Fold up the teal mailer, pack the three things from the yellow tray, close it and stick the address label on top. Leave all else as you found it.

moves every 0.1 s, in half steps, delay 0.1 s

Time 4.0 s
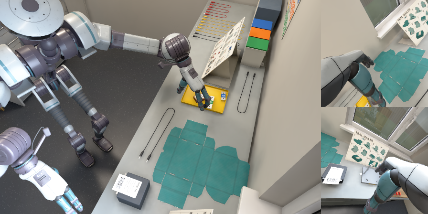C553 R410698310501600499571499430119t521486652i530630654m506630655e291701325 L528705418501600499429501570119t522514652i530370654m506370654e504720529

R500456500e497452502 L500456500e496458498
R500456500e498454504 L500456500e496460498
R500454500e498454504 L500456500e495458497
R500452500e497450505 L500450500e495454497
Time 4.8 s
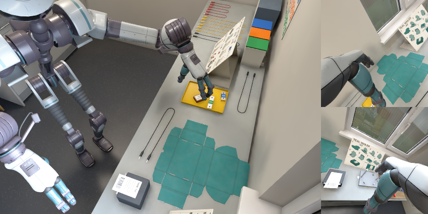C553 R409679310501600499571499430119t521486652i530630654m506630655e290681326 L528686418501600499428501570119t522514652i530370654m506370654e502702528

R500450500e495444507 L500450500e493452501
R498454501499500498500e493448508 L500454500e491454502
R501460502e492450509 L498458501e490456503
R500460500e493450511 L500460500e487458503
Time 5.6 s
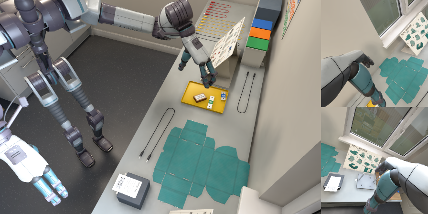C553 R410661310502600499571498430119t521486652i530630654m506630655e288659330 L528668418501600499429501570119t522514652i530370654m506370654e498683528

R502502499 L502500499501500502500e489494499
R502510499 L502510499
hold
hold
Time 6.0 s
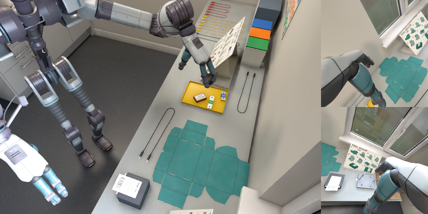C553 R410662310500600500571500430119t521486652i530630654m506630655e287656332 L528668418499600500429499570119t522514652i530370654m506370654e496681529

hold
hold
B500499501
B500496505
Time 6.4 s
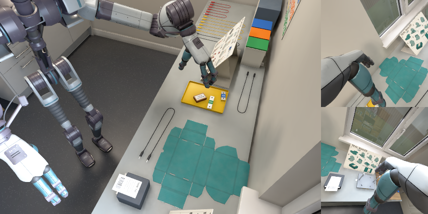C553 R410661310501600500571499430119t521486652i530630654m506630655e287655331 L528667418500600500429500570119t522514652i530370654m506370654e496681528

B501490513
B502483522
B503477530
B504472537
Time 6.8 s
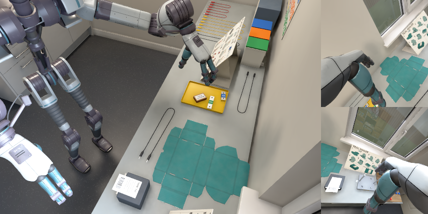C553 R414660310501600500573499432119t521486652i530630654m506630655e290655327 L529668422500600500426500568119t522514652i530370654m506370654e492681531

B505468542
B505465547
B505463549
B505462550
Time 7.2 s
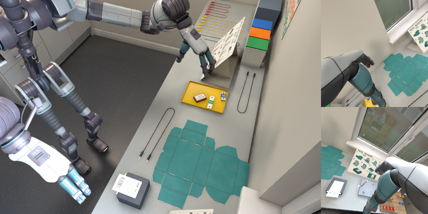C553 R426661309501600500580499441119t521486652i530630654m506630655e302655312 L528667433500600500419500559119t522514652i530370654m506370654e480681538

B506463549
B505465546
B505468542
B504472536
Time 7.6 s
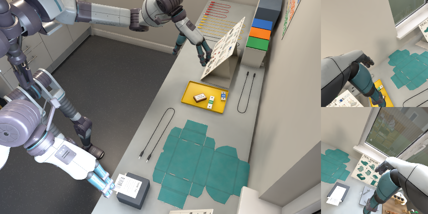C553 R442660310501600500588499452119t521486652i530630654m506630655e318655297 L525667447500600500412500547119t522514652i530370654m506370654e464681544

B503477530
B502484522
B501490514
hold
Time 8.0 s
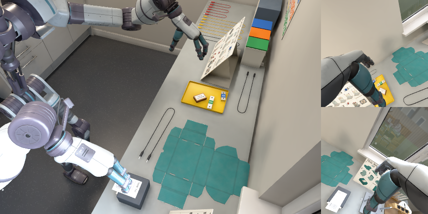C553 R452661312501600500592499460119t521486652i530630654m506630655e330655287 L523667456500600500408500539119t522514652i530370654m506370654e453681547

hold
hold
hold
hold
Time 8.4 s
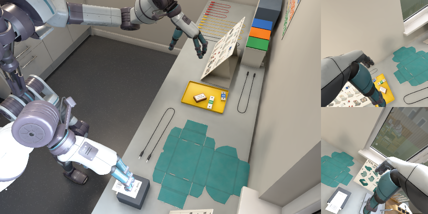C553 R453660313501600500592499461119t521486652i530630654m506630655e331655287 L523667457500600500408500538119t522514652i530370654m506370654e452681547

hold
hold
R502502503502500499500
R507508509506500498500
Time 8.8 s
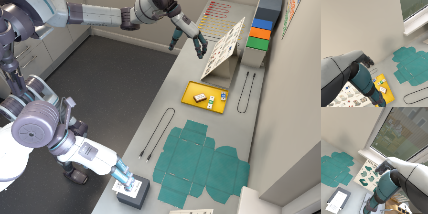C553 R453661313501600500592499461119t521486652i530630654m506630655e331655287 L523667457500600500408500538119t522514652i530370654m506370654e452681547

R511516517512502498500
R517524525519504498500
R523530532526504497500e505514503
R528536542530506496500e505516503
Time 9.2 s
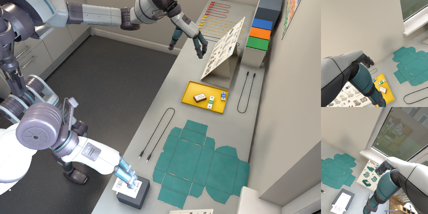C553 R456664317502600510591502460119t521486652i530630654m506630655e332658287 L523667457500600500408500538119t522514652i530370654m506370654e452681547

R531538552537508496500e507522505
R534542565546508494500e506532508
R536536574551508493500e503532507
R534528581555510492500e501532507
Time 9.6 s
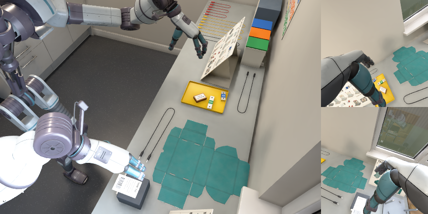C553 R462671328505595532590509457119t521486652i530630654m506630655e334662288 L523667457500600500408500538119t522514652i530370654m506370654e452681547

R532522585561510493500e499534508
R530514589565512494500e496534508
R528502590569514493500e496534508
R526496587574516497500e493536508
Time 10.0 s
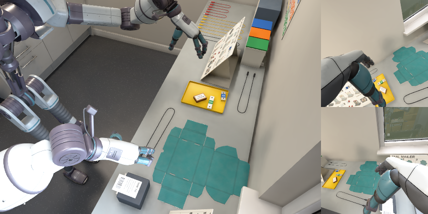C553 R468674346512574566588523458119t521486652i530630654m506630655e334668290 L523667457500600500408500538119t522514652i530370654m506370654e452681547

R525490580580518500500e492540509
R527480568585520504500e492540512
R527478556590522507500e490544513
R527478540595526513500e490546513
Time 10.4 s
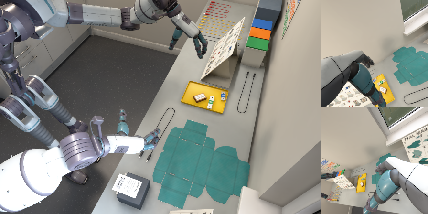C553 R474670363521531593583545466119t521486652i530630654m506630655e334675292 L523667457500600500408500538119t522514652i530370654m506370654e452681547

R530480522599528518500e488546514
R532484502602530521500e487546516
R535492480603532523500e485546517
R534510463606534528500e484548518
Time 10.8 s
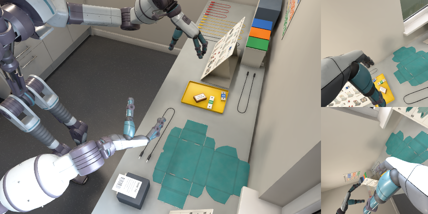C553 R481663368539472588571569491119t521486652i530630654m506630655e332684295 L523667457500600500408500538119t522514652i530370654m506370654e452681547

R534518447608534529500e485546520
R531518439609534531500
R525514439611532529500
R519512444609530528500
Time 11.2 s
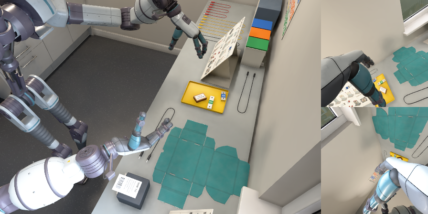C553 R489664357564434539559575531119t521486652i530630654m506630654e329693298 L523667457500600500408500538119t522514652i530370654m506370654e452681547

R515512452605526526500
R512518460601524527500e510518512
R506534469596522531500e510518512
R499552480592522532500e512516511
